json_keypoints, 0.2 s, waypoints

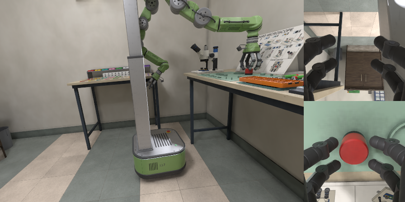R 593 -332 865, -1 1 -100, 7 100 1, 40, tips 18 -28 146, 18 28 146, -18 28 147, -18 -28 146. L -11 204 732, -67 8 -74, -11 -99 0, 50, tips 18 33 147, 18 -33 147, -18 -33 147, -18 33 147. Base. Camera -150 -1167 943, 11 96 -26, 99 -14 -8
{"right": {"points": [594.3, -332.6, 985.5, 591.4, -361.9, 865.3, 595.5, -302.0, 865.6], "thumb": [18.3, -28.2, 146.0], "index": [18.4, 27.9, 146.4], "middle": [-18.4, 28.0, 146.6], "ring": [-18.4, -28.4, 146.3]}, "left": {"points": [68.7, 195.1, 821.3, -15.3, 169.4, 732.3, -7.7, 238.8, 732.6], "thumb": [18.4, 33.0, 146.5], "index": [18.4, -32.8, 146.9], "middle": [-18.4, -32.8, 146.9], "ring": [-18.4, 32.8, 146.9]}, "base": [0.0, 0.0, 0.000]}

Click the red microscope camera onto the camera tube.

{"right": {"points": [593.4, -332.3, 974.4, 590.7, -361.5, 854.2, 594.7, -301.8, 854.6], "thumb": [18.2, -28.0, 146.0], "index": [18.4, 27.8, 146.4], "middle": [-18.4, 28.3, 146.7], "ring": [-18.4, -28.5, 146.2]}, "left": {"points": [68.5, 195.4, 820.8, -15.5, 169.5, 731.9, -7.9, 239.3, 732.1], "thumb": [18.4, 32.9, 146.5], "index": [18.4, -33.1, 147.0], "middle": [-18.4, -33.1, 147.0], "ring": [-18.4, 33.1, 147.0]}}
